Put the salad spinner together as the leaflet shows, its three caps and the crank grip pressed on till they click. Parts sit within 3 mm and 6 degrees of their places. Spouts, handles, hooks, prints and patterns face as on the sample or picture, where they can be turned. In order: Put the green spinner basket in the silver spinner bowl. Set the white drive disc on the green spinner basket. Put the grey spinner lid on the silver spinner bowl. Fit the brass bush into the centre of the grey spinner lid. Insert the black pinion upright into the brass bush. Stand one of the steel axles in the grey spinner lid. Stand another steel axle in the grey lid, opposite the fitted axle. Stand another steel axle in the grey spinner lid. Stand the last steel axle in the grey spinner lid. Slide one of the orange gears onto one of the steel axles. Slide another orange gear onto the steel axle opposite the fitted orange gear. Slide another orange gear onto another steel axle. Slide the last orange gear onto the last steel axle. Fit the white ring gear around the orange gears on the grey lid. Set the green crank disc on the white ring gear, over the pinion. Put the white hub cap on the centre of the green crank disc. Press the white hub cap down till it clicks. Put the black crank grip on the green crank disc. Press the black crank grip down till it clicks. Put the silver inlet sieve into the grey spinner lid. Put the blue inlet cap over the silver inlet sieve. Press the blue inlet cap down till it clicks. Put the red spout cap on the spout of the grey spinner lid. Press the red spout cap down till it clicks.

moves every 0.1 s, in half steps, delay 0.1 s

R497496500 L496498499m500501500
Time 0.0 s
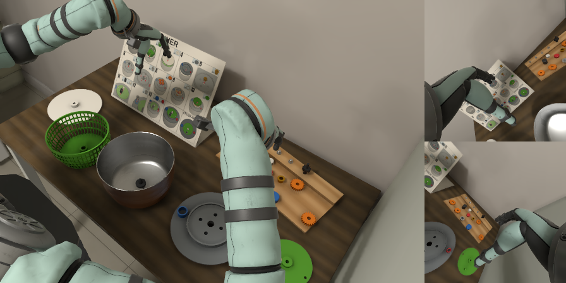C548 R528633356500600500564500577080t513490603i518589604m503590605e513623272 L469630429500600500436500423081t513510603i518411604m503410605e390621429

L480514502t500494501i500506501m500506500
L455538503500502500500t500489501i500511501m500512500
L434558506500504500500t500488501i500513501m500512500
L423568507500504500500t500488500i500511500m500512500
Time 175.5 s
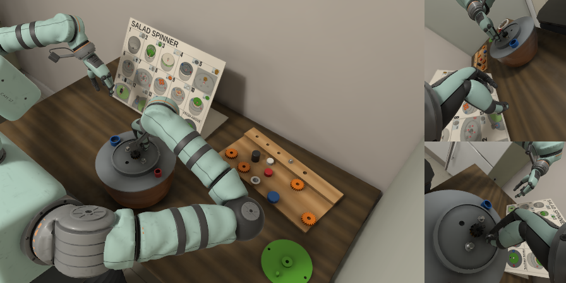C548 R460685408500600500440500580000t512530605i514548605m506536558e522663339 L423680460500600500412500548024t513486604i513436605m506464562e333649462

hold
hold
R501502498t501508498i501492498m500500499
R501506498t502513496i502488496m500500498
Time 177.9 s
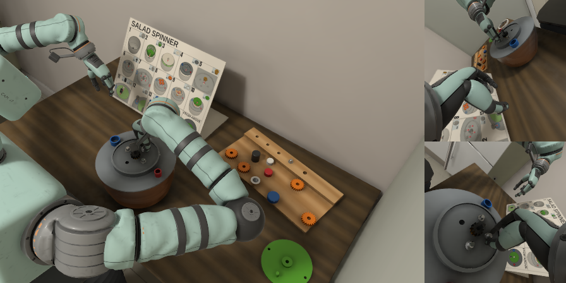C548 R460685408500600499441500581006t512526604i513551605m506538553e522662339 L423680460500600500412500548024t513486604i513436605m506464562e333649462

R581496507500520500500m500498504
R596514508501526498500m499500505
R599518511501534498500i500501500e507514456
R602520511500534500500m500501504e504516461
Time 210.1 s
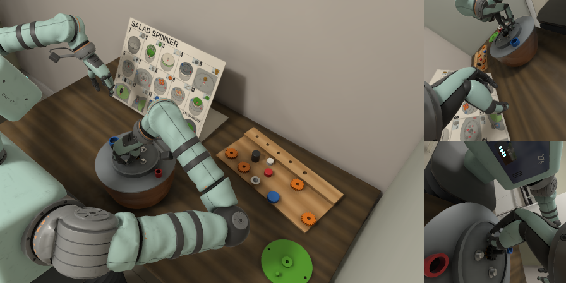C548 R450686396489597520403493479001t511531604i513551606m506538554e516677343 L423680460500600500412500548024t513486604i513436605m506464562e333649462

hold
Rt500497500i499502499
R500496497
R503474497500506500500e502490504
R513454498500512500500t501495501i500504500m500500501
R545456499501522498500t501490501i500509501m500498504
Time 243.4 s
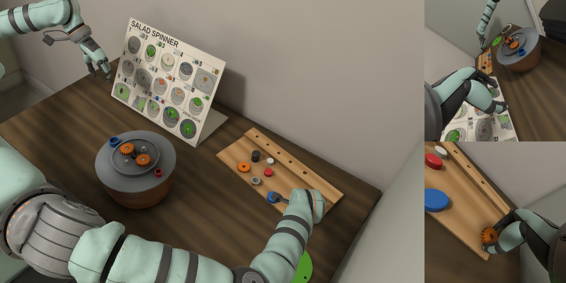C548 R576718374500600500574500567022t512515605i512563606m506536562e519654298 L423666460500600500412500548024t513486604i513436605m506464562e334636459

Rt501511498i502489497m500500497
Rt501513498
Ri501490498m500500497
Rm500500497
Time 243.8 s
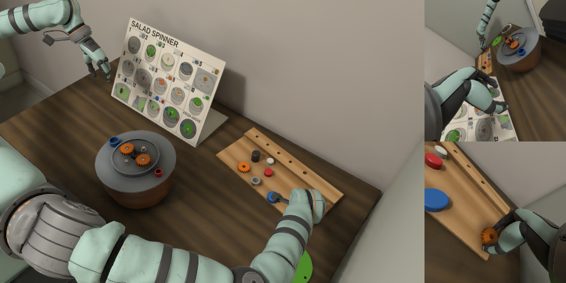C548 R576718374500600500574500567020t513515604i513560605m506536559e519654298 L423666460500600500412500548024t513486604i513436605m506464562e334636459

hold
Rm500500497
hold
R496492499500498500500
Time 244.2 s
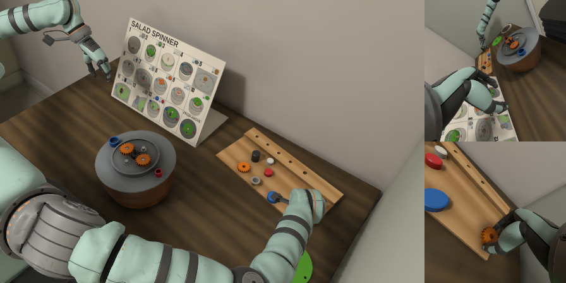C548 R576718374500600500574500567020t513516604i512560605m506536556e519654298 L423666460500600500412500548024t513486604i513436605m506464562e334636459

R492474501500492500500m500501498
R480454504500484500500
R451452514500474500500
R424460521500466500500
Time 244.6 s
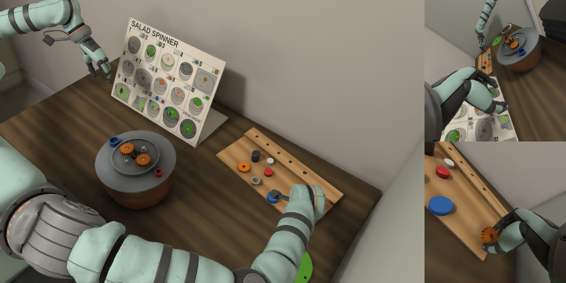C548 R574713374500600500570500571020t513516604i512560605m506537554e519651297 L423666460500600500412500548024t513486604i513436605m506464562e334636459

R411464524500464500500
R407466526502464501500
R407468526502462501500
R408468527499462502500
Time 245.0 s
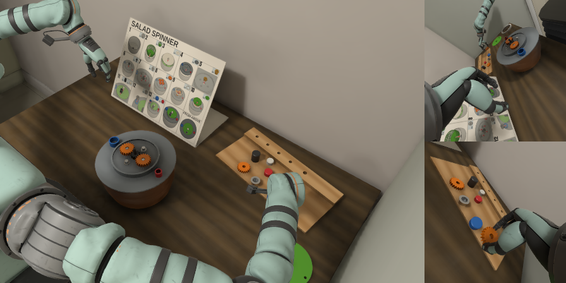C548 R554704380501600500546499589021t513516604i512560605m506537553e519646291 L423666460500600500412500548024t513486604i513436605m506464562e334637459

R407468528499464502500
R407466526500464503500
R407466526502462501500
R406466527502462501500
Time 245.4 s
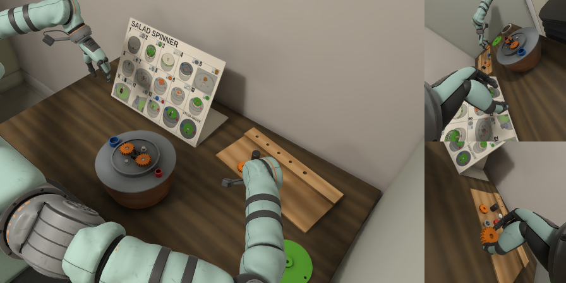C548 R536699386501600500523500597021t513516604i512560605m506537553e520644291 L423666460500600500412500548024t513486604i513436605m506464562e334637459

R406468527500462503500
R408468527499462502500
R408466527500464500500
R406466527502464501500
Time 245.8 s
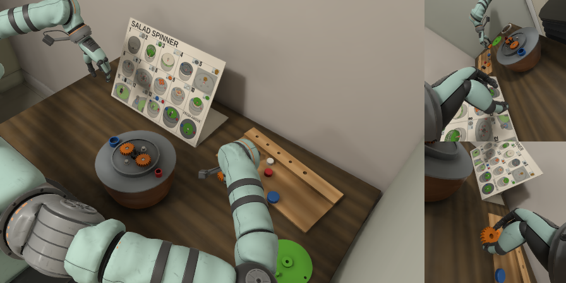C548 R516692391501600500494500600021t513516604i512560605m506537553e521643295 L423666460500600500412500548024t513486604i513436605m506464562e334637459

R407468526500462503500
R407468526499462502500
R408466527500464500500
R410466525502464501500
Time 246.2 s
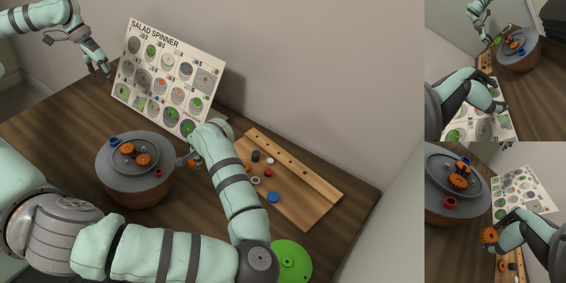C548 R493685398501600500463500593021t513516604i512560605m506537553e522645305 L423666460500600500412500548024t513486604i513436605m506464562e334636459

R408468524500464503500
R410468525499464502500
R410466525500462500500
R413470525502464501500
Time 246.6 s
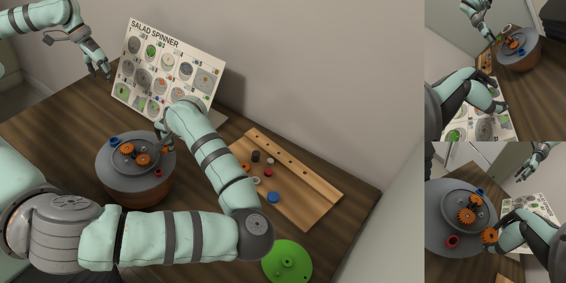C548 R473678404501600500439501579021t513516604i512560605m506537553e522645321 L423666460500600500412500548024t513486604i513436605m506464562e334636459

R429490518502468501500
R454506511502472501500
R478508505502484501500
hold
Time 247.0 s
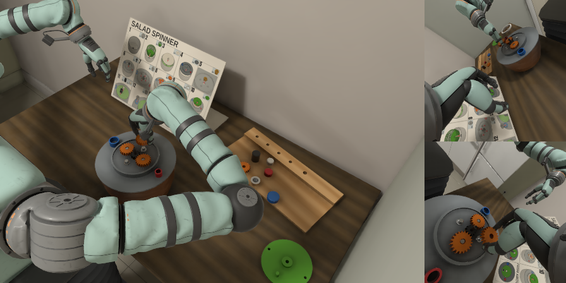C548 R460676408501600500423500564021t513516604i512560605m506537553e519646335 L423666460500600500412500548024t513486604i513436605m506464562e334636459

hold
hold
R500496497
hold
R500498497
